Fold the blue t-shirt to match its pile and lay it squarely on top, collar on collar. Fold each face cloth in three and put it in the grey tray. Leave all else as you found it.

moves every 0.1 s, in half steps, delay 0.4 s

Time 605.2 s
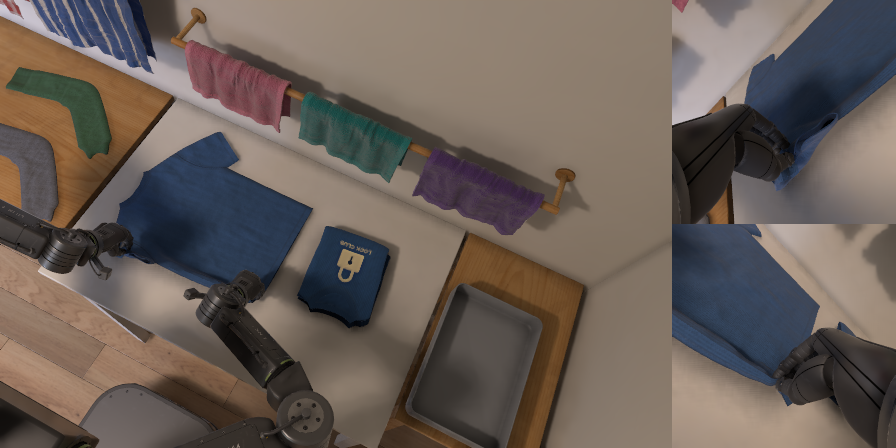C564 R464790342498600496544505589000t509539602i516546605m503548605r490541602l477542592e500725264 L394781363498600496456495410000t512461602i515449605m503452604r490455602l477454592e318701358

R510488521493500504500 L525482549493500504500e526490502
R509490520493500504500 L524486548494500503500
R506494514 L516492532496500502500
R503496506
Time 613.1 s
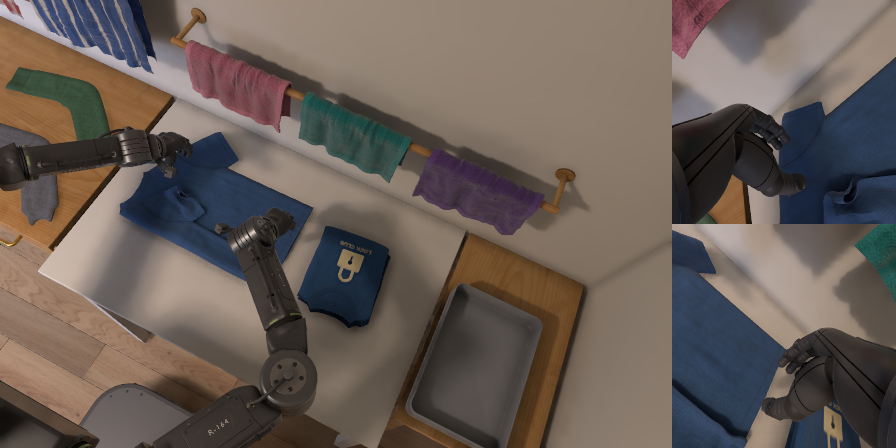C564 R480771373500600500544500590040t513513604i518565605m503566605r490565602l477568592e493717280 L421771418500600500456500410040t512487605i518435605m503434605r490434602l477432592e349705359

L498496496
hold
hold
L497498497
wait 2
R499502499 L497504497
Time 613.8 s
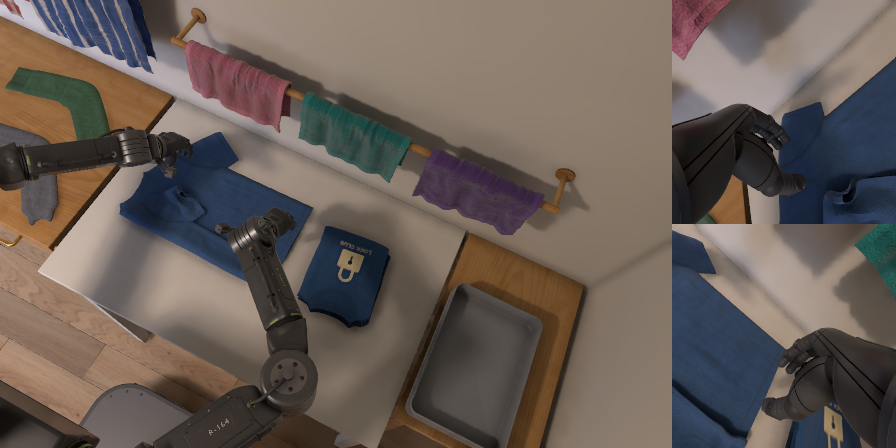C564 R480771373500600500544500590040t513513604i518565605m503566605r490565602l477568592e493717280 L421771418500600500456500410040t512487605i518435605m503434605r490434602l477432592e349704359

R499516499e497516506 L497516497e506524500
R499534499e497536506 L497534497e506542500
R499550499e497552503 L500550497e506558500
R499556499e497554503 L500554497e506558500
R500550497e497550503 L500550497e507554498
R500536497e497542503 L497536497e504544498
L497518497
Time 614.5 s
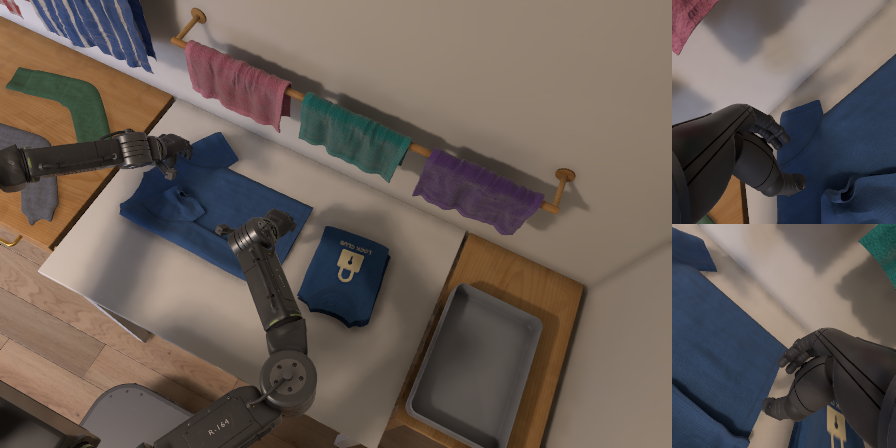C564 R480774373500600500544500590040t513513604i518565605m503566605r490565602l477568592e493719280 L421774418500600500456500410040t512487605i518435605m503434605r490434602l477432592e349707359

hold
hold
R497500497
hold
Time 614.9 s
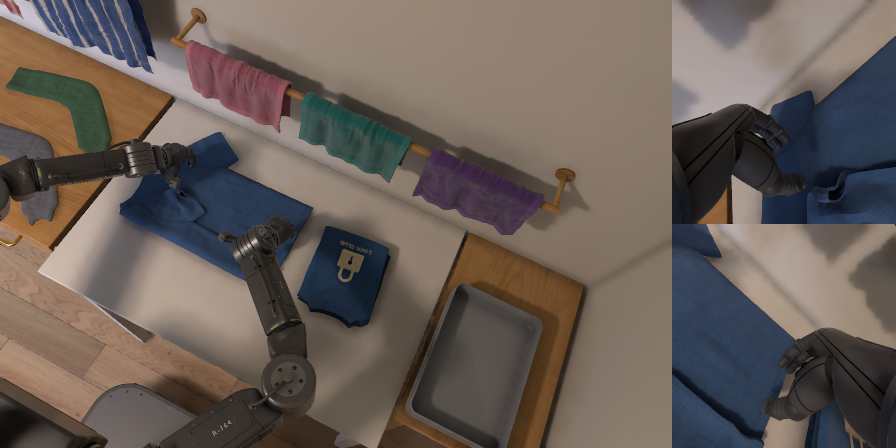C564 R480782373500600500544500590040t513513604i518565605m503566605r490565602l477568592e493728280 L421782418500600500456500410040t512487605i518435605m503434605r490434602l477432592e349716359

hold
B502500500
B509500500
B520500500
B532500501
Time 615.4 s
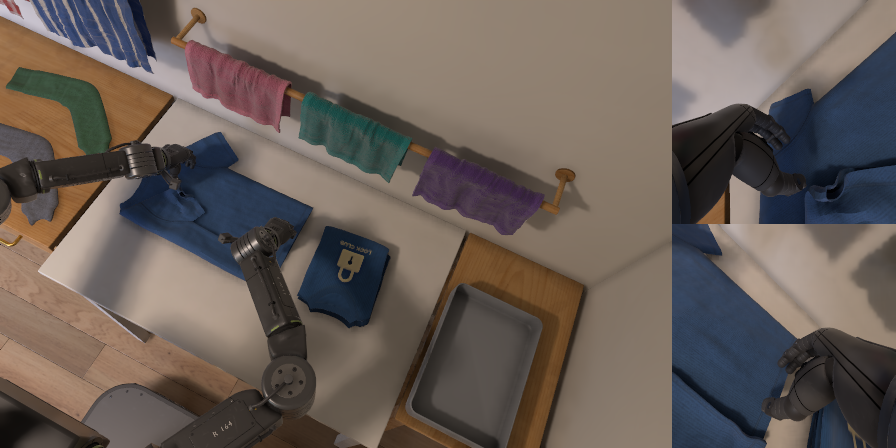C564 R480784373500600500544500590040t513513604i518565605m503566605r490565602l477568592e493729280 L421783418500600500456500410040t512487605i518435605m503434605r490434602l477432592e349717359

B541499501
B545499501
B545499501
B542500501
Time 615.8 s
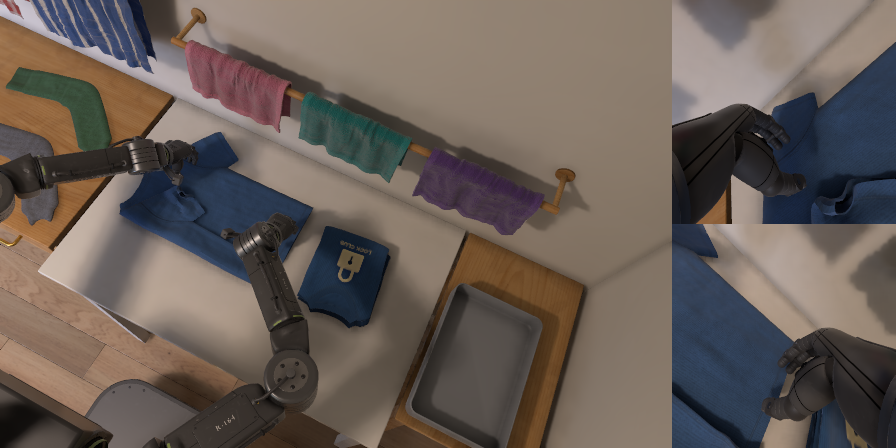C564 R481783375500600500544500590040t513513604i518565605m503566605r490565602l477568592e494729283 L422782421500600500456500410040t512487605i518435605m503434605r490434602l477432592e351717363

B534500500
B524500500
B512500500
hold
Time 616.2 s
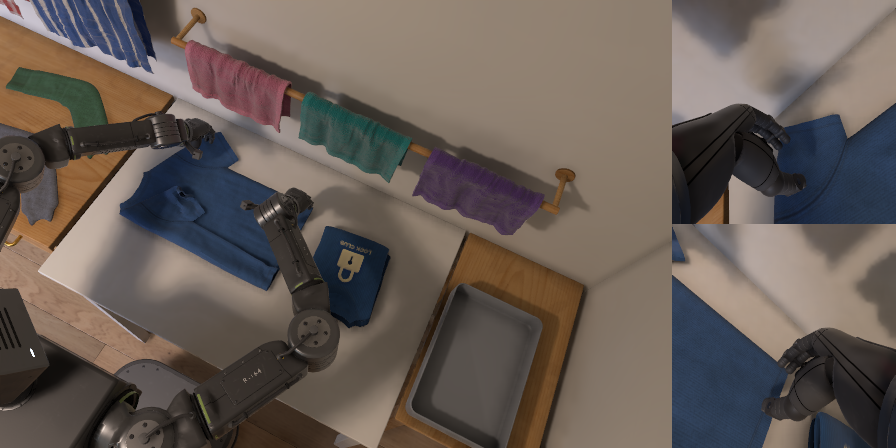C564 R491784395500600500544501590040t513513604i518565605m503566605r490565602l477568592e502729300 L432784441500600499456499410040t512487605i518435605m503434605r490434602l477432592e358717379

hold
hold
hold
hold
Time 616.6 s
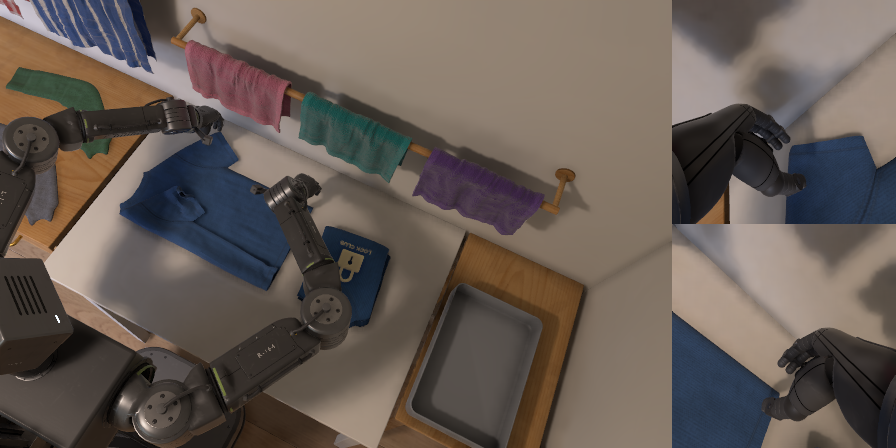C564 R495784403500600500544501590040t513513604i518565605m503566605r490565602l477568592e508729309 L436784449500600499456499410040t512487605i518435605m503434605r490434602l477432592e363716389

hold
hold
L498496496
hold
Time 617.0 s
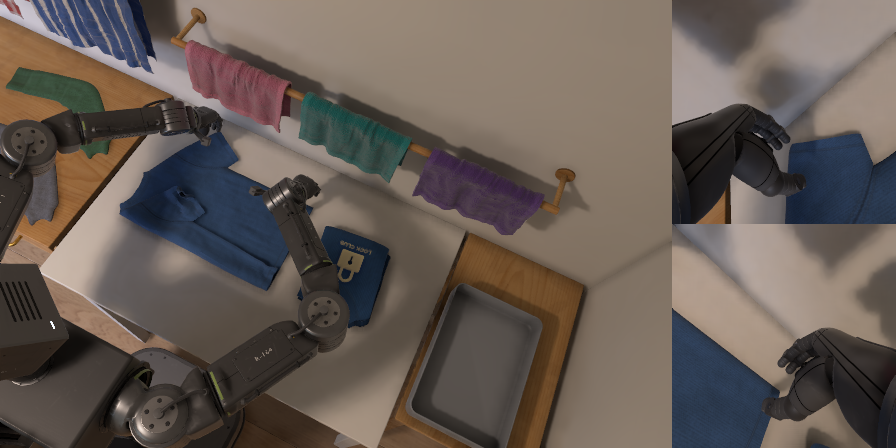C564 R494784403500600500544500590040t513513604i518565605m503566605r490565602l477568592e507729309 L435783448500600500456500410040t512487605i518435605m503434605r490434602l477432592e363717388

hold
hold
R499502499 L499502499
R500504497 L501506499
